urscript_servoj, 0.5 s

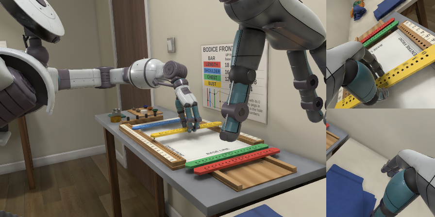R joints 64 137 -45 104 -34 42 150, 479 -710 268, 0 0 -100, 100 0 0, 119, tips 21 -14 152, 30 130 154, 6 130 155. L joints 119 45 -82 106 104 -59 -30, 699 29 48, 1 -4 -100, -7 100 -4, 29, tips 21 -34 153, 30 -83 154, 6 -83 155. Torso joints 280. Camera 224 -984 363, 34 92 -20, 93 -36 -6
servoj([1.1234, 2.3873, -0.7842, 1.8232, -0.5923, 0.7245, 2.6258]) # right
rq_move(0) # right
set_thumb([0.021, -0.014, 0.152]) # right
set_index([0.030, 0.130, 0.154]) # right
set_middle([0.006, 0.130, 0.155]) # right
servoj([2.0824, 0.7774, -1.4343, 1.8471, 1.8124, -1.0259, -0.5187]) # left
rq_move(193) # left
set_thumb([0.021, -0.034, 0.153]) # left
set_index([0.030, -0.083, 0.154]) # left
set_middle([0.006, -0.083, 0.155]) # left
set_torso([0.280])

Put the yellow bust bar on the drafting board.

servoj([2.0790, 0.7749, -1.4399, 1.8488, 1.7974, -1.0243, -0.5141]) # left
rq_move(225) # left
set_thumb([0.022, -0.051, 0.149]) # left
set_index([0.030, -0.073, 0.152]) # left
set_middle([0.006, -0.076, 0.152]) # left
